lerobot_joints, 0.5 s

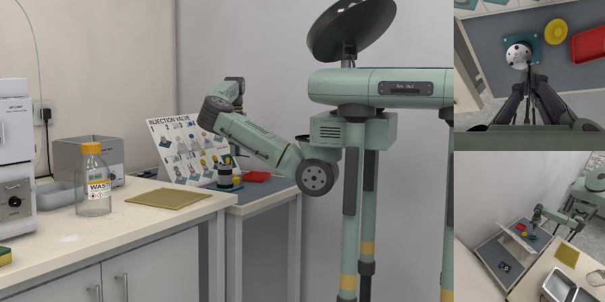R joints -4 115 83 82 66 99 -62, 635 -355 145, 0 0 -100, -34 -94 0, 3. Torso joints 594. Base. Camera -141 1464 477, 40 -90 -16, -91 -40 0
{"j1.pos": -4.2, "j2.pos": 115.2, "j3.pos": 83.4, "j4.pos": 82.4, "j5.pos": 65.7, "j6.pos": 99.3, "j7.pos": -61.7, "grip.pos": 2, "t1.pos": 593.6, "forward.pos": 0.0, "left.pos": 0.0, "turn_left.pos": 0.0}

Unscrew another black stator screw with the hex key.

{"j1.pos": -1.2, "j2.pos": 115.7, "j3.pos": 85.5, "j4.pos": 78.6, "j5.pos": 65.5, "j6.pos": 98.6, "j7.pos": -123.3, "grip.pos": 0, "t1.pos": 593.4, "forward.pos": 0.0, "left.pos": 0.0, "turn_left.pos": 0.0}
